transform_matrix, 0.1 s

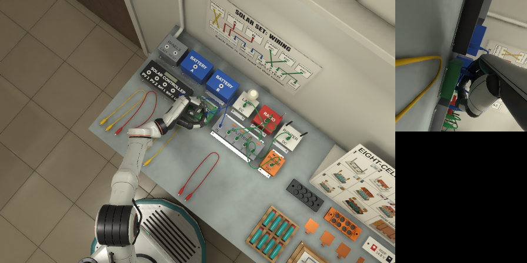R 680 262 52, 59 -72 -36, 79 62 5, 0, tips 22 53 155, 26 77 157, 9 64 89, -15 61 80, -31 59 73. Base. Camera 441 90 1404, 12 11 -99, 72 -70 1
matrix: -0.181 0.787 0.590 0.680 0.314 0.615 -0.723 0.262 -0.932 0.055 -0.359 0.052; gripper: 0.000; thumb: 0.022 0.053 0.155; index: 0.026 0.077 0.157; middle: 0.009 0.064 0.089; ring: -0.015 0.061 0.080; little: -0.031 0.059 0.073
base: 0.000 0.000 0.000

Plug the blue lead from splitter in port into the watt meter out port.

matrix: -0.181 0.787 0.589 0.681 0.309 0.614 -0.726 0.262 -0.934 0.050 -0.355 0.051; thumb: 0.028 0.075 0.143; index: 0.031 0.056 0.144; middle: 0.009 0.064 0.090; ring: -0.015 0.061 0.079
